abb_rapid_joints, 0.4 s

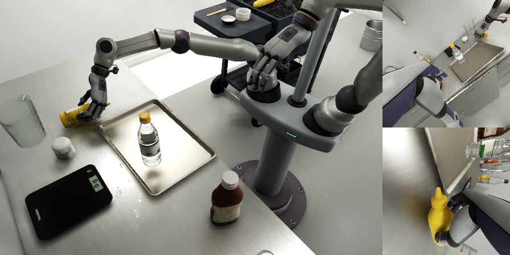R joints 27 56 31 -157 -55 40, 751 -489 51, 67 -39 -63, 27 92 -28, 51, tips 18 16 137, 26 85 138, 6 82 138, -14 77 134. L joints -54 7 98 -38 65 47, 390 42 288, 0 0 -100, -97 23 0, 106, tips 17 12 136, 28 -115 137, 5 -116 138, -18 -116 134. Camera 1025 349 768, -49 -49 -72, -70 72 -1
T_ROB_R: MoveAbsJ [27.3,55.6,31.2,-156.9,-54.6,40.4], vmax, fine, tool0;
T_ROB_R: g_MoveTo 51.0;
T_ROB_R: Set_thumb [17.7,16.0,136.8];
T_ROB_R: Set_index [25.6,85.4,138.1];
T_ROB_R: Set_middle [5.5,81.6,138.1];
T_ROB_R: Set_ring [-14.1,76.7,134.1];
T_ROB_L: MoveAbsJ [-53.6,6.6,98.3,-38.0,64.6,47.3], vmax, fine, tool0;
T_ROB_L: g_MoveTo 105.6;
T_ROB_L: Set_thumb [16.5,12.1,135.8];
T_ROB_L: Set_index [28.4,-114.9,137.3];
T_ROB_L: Set_middle [5.5,-115.6,137.8];
T_ROB_L: Set_ring [-17.6,-116.1,133.8];

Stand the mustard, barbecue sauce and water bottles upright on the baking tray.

T_ROB_R: MoveAbsJ [25.5,47.7,37.0,-159.5,-57.9,51.1], vmax, fine, tool0;
T_ROB_R: g_MoveTo 36.5;
T_ROB_R: Set_thumb [19.0,41.0,132.5];
T_ROB_R: Set_index [24.6,67.6,135.0];
T_ROB_R: Set_middle [5.5,73.2,134.9];
T_ROB_R: Set_ring [-14.3,76.6,134.2];
